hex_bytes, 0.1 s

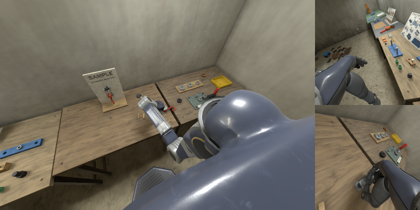R -2 683 468, -1 100 1, 69 0 72, 6, tips 17 31 106, 19 60 108, 7 44 65, -10 42 58, -22 42 52. L -569 293 -108, -21 97 15, 82 9 57, 96, tips 15 12 123, 21 -106 124, 4 -106 125, -13 -107 122, -28 -104 102. Base. Head -36 53. Camera 1544, 0 80 61, 100 0 0

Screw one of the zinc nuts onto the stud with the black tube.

7FA803801808808A8AFAA800800800800800800800800800800800800800800800800800800800800800000800800800800800800800800800800800800800800800800800800800800
